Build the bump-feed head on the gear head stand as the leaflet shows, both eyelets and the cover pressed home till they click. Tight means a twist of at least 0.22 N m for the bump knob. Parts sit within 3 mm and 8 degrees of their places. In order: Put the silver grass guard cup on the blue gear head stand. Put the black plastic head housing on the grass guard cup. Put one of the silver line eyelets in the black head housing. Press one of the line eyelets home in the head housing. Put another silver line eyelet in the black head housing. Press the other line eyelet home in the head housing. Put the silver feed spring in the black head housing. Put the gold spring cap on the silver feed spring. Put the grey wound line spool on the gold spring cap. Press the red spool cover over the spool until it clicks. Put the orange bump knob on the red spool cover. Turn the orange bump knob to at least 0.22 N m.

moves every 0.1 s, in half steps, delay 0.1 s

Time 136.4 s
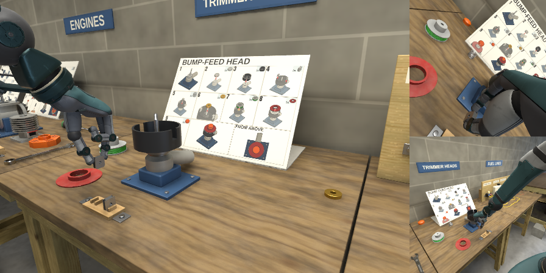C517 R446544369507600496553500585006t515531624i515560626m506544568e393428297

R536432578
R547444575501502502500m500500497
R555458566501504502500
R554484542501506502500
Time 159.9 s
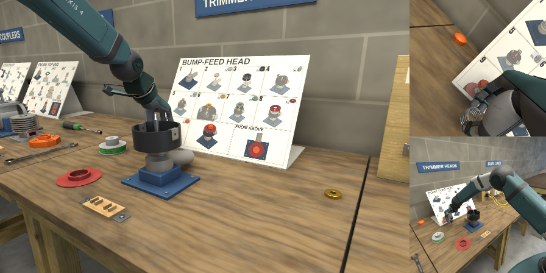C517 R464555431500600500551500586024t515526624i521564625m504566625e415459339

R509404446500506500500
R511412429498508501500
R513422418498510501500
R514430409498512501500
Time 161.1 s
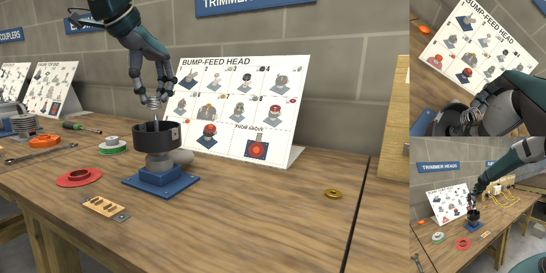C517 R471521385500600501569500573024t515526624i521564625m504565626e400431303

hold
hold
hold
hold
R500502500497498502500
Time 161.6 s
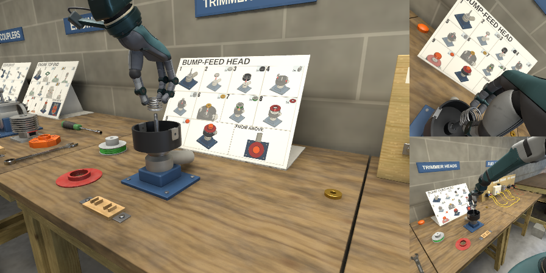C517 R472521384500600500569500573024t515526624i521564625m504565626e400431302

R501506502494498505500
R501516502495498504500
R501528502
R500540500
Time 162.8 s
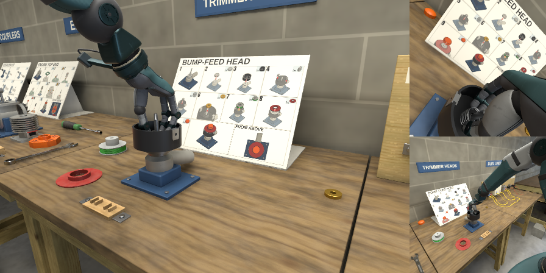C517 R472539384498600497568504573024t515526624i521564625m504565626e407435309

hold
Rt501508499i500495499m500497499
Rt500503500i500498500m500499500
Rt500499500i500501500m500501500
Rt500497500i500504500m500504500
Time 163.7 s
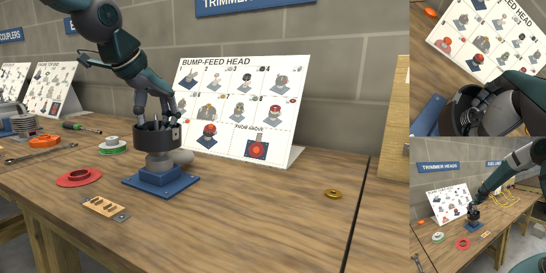C517 R472539384498600497568503573031t515521625i521568626m504566625e407435309

Rt500501500
Rm500506501
R501498502
R501488502m500506501
R501474502m499506501
R501456502
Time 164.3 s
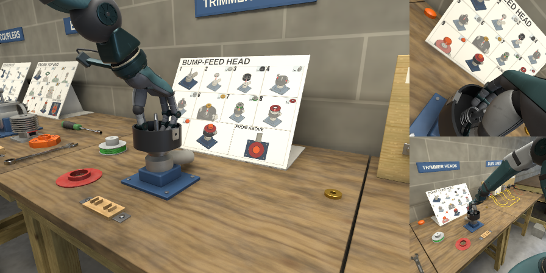C517 R472539384498600497568503573032t515522625i521569625m504569625e406435308

R500444500
R499442498i500501500m500501500
R500448500m501498499
R500470500t500501500
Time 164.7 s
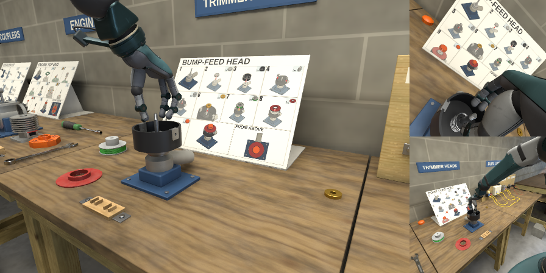C517 R472528384498600497568503573034t515522625i521569625m503573626e403432305

R500488500i500501500
hold
hold
hold
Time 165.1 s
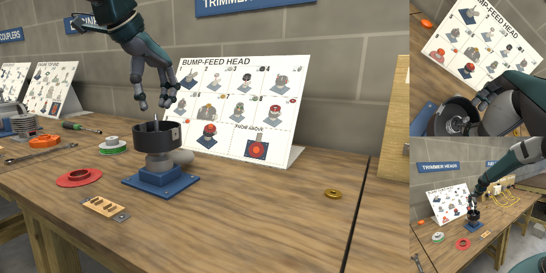C517 R472524384498600497568504573033t515523625i521571625m504571625e402432304

Rt500496500i500505501m500496498
Rt499486502i498517502m500483487
Rt500474500i496528500m501474469
Rt500470498i495529497m502477459
Rt500477497m502489467
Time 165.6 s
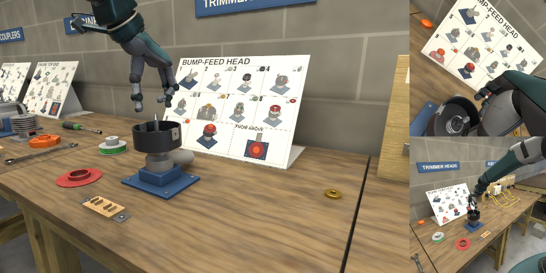C517 R472524384498600497568504573050t515506626i518592627m505549604e402432304

Rm501498480
Rt500495499m500499491
Rm500500495
R504502499500502500500t500505501i499491501
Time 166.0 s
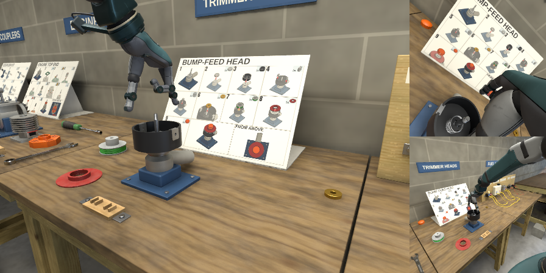C517 R472524384498600497568504573072t515488623i516605624m506543576e402432304

R532512493501508502500t500512502i499483499
R564524485503516500500t500513501i499484497
R590534480504522502500t500512498i500486488
R604538475504524502500t500510493i501489484
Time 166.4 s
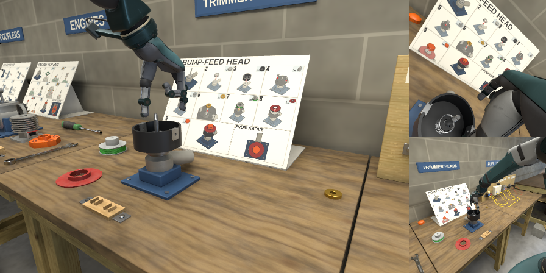C517 R480528382497600499573503568051t515500625i515588622m506544575e405433305

R610540473506524501500t500511487i500496492
R611542471506524501500t501511484i501497493
R608542471506524501500t501507496i501498498m500500499
R608544471506524501500t500499502i501498497
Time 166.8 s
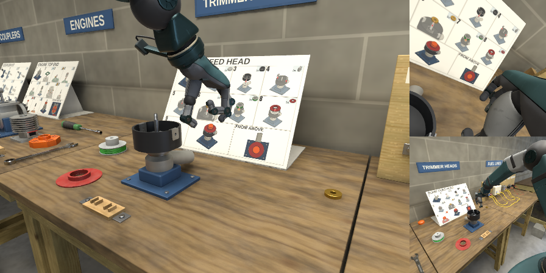C517 R502536377495600502584503554033t516514611i516579610m506544575e418441310

R610544470507522500500t500501497
R611546471506522498500t499501497i500499500
R608546471506520498500t500502494i500500499m500500501
R607548472507520500500t499500501i500498499m500499500
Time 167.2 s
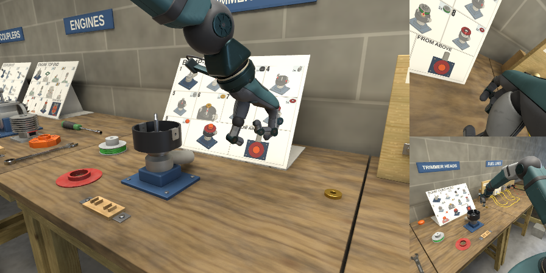C517 R522544373495600507591502542031t516515610i516578608m506544574e433452313

R607550472507520500500t500501498i500501500m500500501
R605552473507518500500
R600554473506516498500
R590556477506516498500
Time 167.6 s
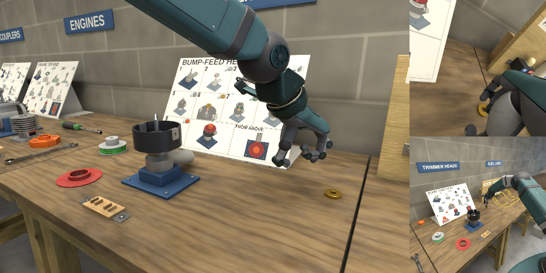C517 R546556368495599512596501528030t516516608i516578608m506544575e447469314

R568552481506512498500
R545546486504508499500
R524526492
R508510497502502499500
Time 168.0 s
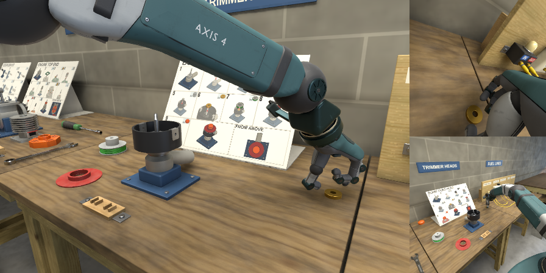C517 R559566365496599515598501520030t516516607i516578608m506544575e455487313

hold
R500498500
hold
hold
R503506500t500502499i500495500
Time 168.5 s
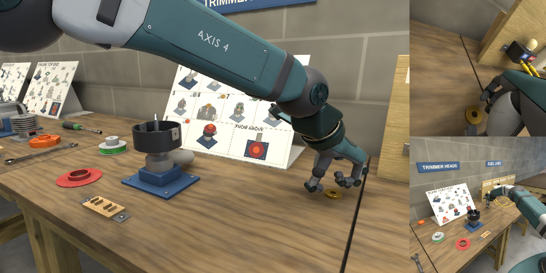C517 R559566365497599516598500520030t516516607i516578608m506544575e456489313

R504514502t501503499
R503518500t501506499i500495500
R500514500i501495500
R500508500i501495500
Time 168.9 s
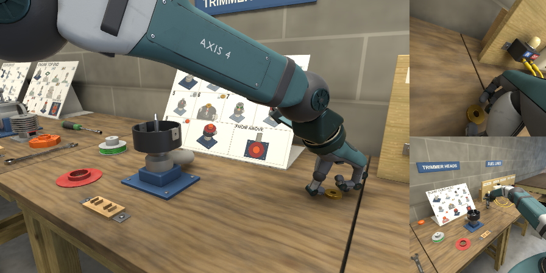C517 R560569365497599516598500520025t516519607i516574608m506544575e456491314

Ri500495500
Rt500501500i500495500
Rt500502500i500495500
Rt501503500i501495500
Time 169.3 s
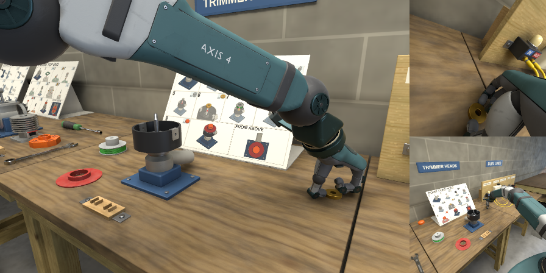C517 R560570365497599516598500520018t517523606i517568608m506544575e457492314

Rt500500499i500499499
Rt500502499i500498498m500500498
Rt500504498i501496497m500500497
Rt500505499i501495498
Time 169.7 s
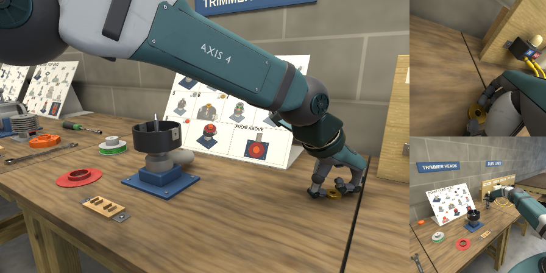C517 R560570365497599516598500520016t517524606i517566607m506544574e457492314

Rt500505499i501494498m500500497
Ri501493498m500500497
Rm500500497
Rm500500497
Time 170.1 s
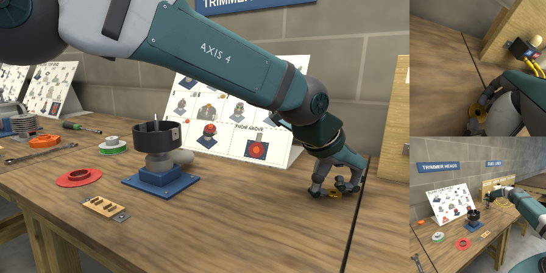C517 R560569365497599516598500520015t517525607i517566608m506544570e457492314

hold
Rm500500497
R500498500
R497478500m500500497
R488456501500498500500
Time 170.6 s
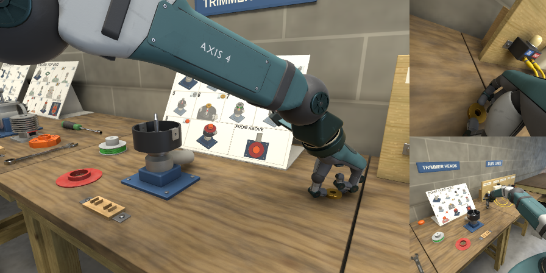C517 R560569365496599516598500520015t517525607i517566608m506544566e457492314

R462436509500496500500m500501497
R434432515500494500500
R416434518500492500500
R407440520500490500500
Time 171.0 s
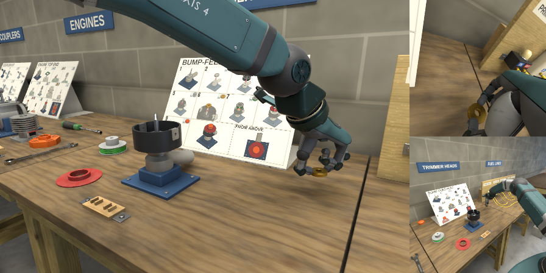C517 R552558366497599516598500522016t517525607i517566608m506545563e451477313

R404448522500490500500
R402452523498490501500
R398454524500488503500
R398456524500488503500
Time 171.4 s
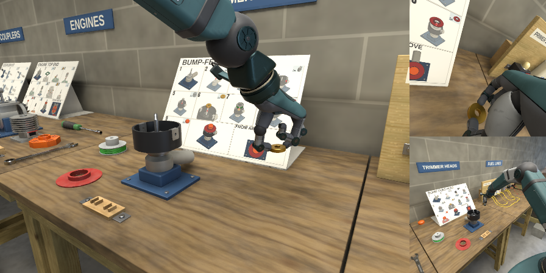C517 R530546371496599516596499530016t517525607i517566608m506545563e439457312

R396458525500488503500
R396460525498486501500
R396462525498486501500
R395464527500486503500
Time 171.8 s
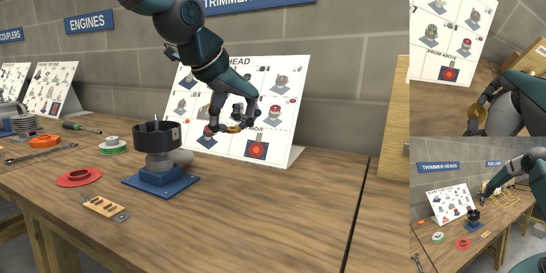C517 R509538375495599515592499538016t517525607i517566608m506545563e425444310

R393466528500486503500
R393468528500484500500
R396472525500484500500
R402476526498484501500
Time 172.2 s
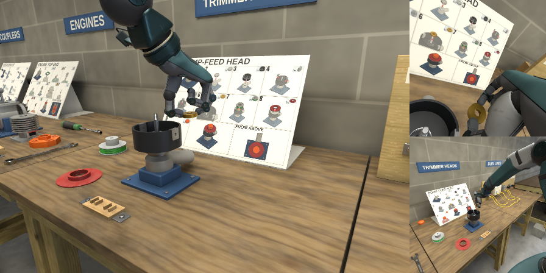C517 R488531380493599514588499548016t517525607i517566608m506545563e411436306

R420488523498486501500
R440496517498490501500
R466502511
hold
